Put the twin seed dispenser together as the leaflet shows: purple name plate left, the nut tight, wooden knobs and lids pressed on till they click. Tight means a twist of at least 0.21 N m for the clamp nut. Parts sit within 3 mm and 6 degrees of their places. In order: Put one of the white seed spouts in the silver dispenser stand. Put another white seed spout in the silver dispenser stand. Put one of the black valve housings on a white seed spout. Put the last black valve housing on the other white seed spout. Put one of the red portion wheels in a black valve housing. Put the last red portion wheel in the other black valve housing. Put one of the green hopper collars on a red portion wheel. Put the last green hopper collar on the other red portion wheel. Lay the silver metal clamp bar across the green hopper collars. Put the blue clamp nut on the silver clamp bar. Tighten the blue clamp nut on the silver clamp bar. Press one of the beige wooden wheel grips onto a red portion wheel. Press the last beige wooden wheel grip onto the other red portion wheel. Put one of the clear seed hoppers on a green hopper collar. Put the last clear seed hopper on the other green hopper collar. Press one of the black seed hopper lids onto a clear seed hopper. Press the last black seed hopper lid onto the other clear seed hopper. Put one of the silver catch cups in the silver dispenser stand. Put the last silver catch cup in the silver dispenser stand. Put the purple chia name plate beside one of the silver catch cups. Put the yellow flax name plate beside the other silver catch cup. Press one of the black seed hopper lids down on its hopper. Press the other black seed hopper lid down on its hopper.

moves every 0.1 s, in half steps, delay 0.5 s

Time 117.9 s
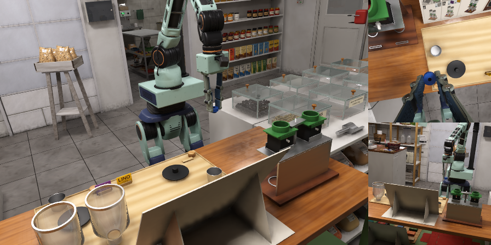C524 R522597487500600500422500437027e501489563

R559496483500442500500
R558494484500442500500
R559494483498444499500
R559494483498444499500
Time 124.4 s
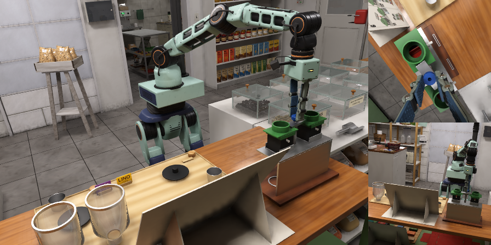C524 R586603469500600501487499599027e537531542

hold
hold
R505496503500498500511
hold
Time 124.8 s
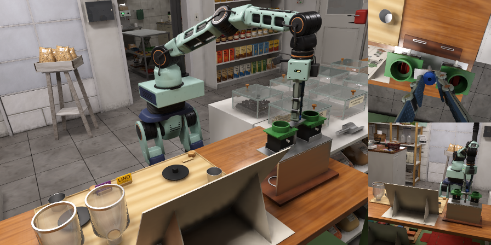C524 R586603469500600501560499580027e540533543

hold
R500500500
R498502499500476500500
R498502499500436500500
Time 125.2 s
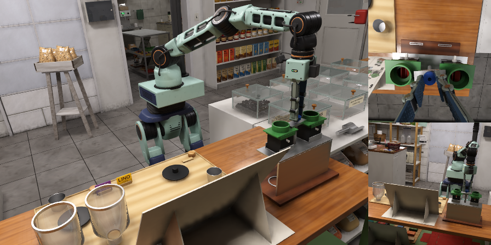C524 R586603469500600501567500574027e540533543

R498502499500406500500
R500500500500398500500
R500500500500398500500
R500500500500398500500
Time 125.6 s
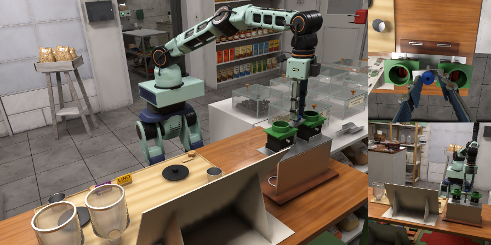C524 R587603469500600501565499576038e540533543

R500500500500398500500
R500500500500398500500e496498495
R498500499500398500500
R500500500500398500500
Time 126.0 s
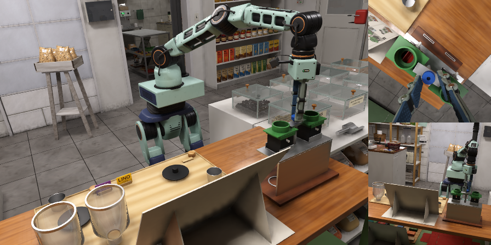C524 R587603469500600501501499600038e538532542

R500498500502398501500
R500500500502398501500
R500502497500398500500
R500500500501398498500
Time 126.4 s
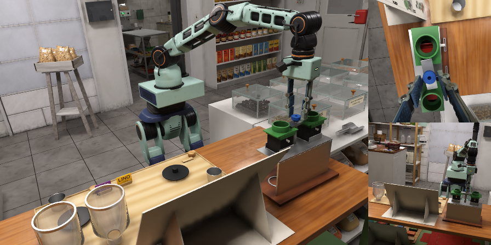C524 R587603469500600500431500572038e537530541

R500498500500396500500
R500500500500398500500
R499500502502398501500
R498500499500396500500e496498495
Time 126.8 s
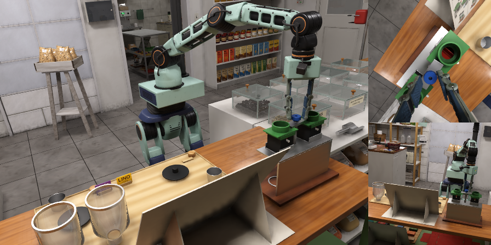C524 R587603469500600500400500502038e535530540

R500500500500396500500
R502500501500400500500
R500500500500398500500
R498500499500396500500
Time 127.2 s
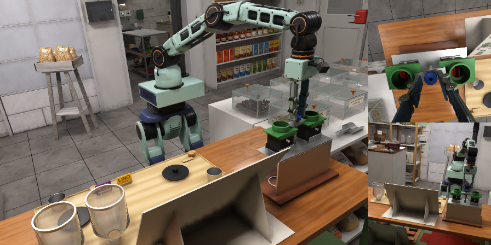C524 R587603469500600501428500431038e533528538

R500500500500398500500
R500500500500398500500
R500500500500398500500
R500500500500398500500
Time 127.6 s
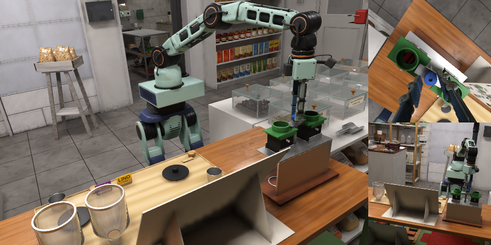C524 R587603469500600500498500400038e531528537

R500500500500398500500
R500500500500398500500
R498500499500420500462
R500500500500462500500
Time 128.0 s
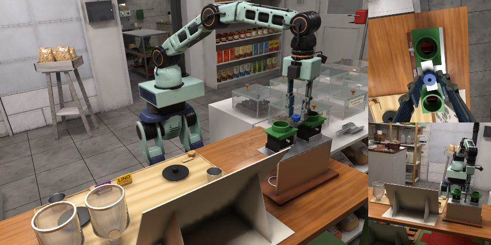C524 R587603469500600501570500429038e529527535

hold
hold
hold
hold
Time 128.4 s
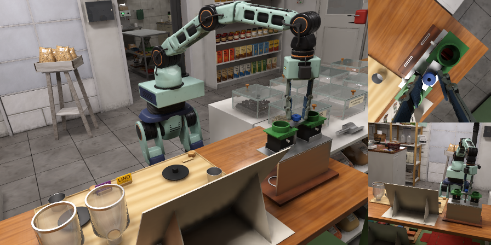C524 R587603469500600500600500496038e527527533

hold
hold
R503500500500544500500
R503500500500588500500
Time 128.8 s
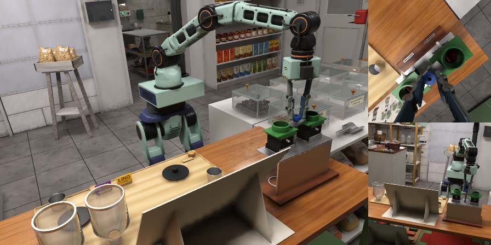C524 R586603469500600500600500506027e526527533

R503500500500602500500e515502513
R502500501500602500500
R503500502500604500500
R502500501500604500500
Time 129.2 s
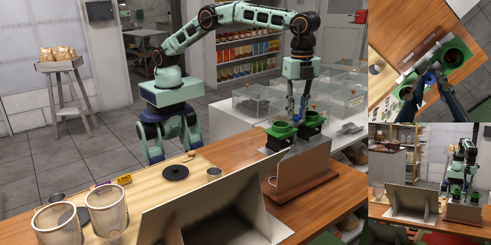C524 R586603469500600500600500501027e526527533

R502500501500602500500
R503500502500602500500
R503500502500602500500
R503500502500602500500
